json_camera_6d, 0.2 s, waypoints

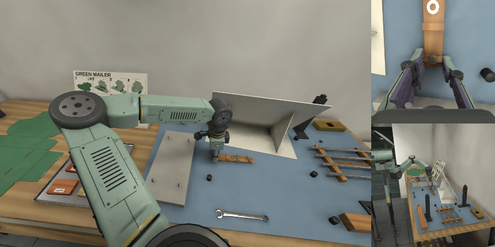R 129 139 625, 9 72 69, -9 69 -72, 29. Base. Camera 556, 0 -75 -66
{"arm": {"position": [0.129, 0.139, 0.625], "rotation": [0.992, -0.006, -0.126, -0.087, 0.692, -0.717], "gripper": 0.029}, "base": [0.000, 0.000, 0.000]}

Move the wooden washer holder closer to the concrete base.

{"arm": {"position": [0.129, 0.143, 0.628], "rotation": [0.992, -0.006, -0.127, -0.087, 0.692, -0.717], "gripper": 0.023}, "base": [0.000, 0.000, 0.000]}
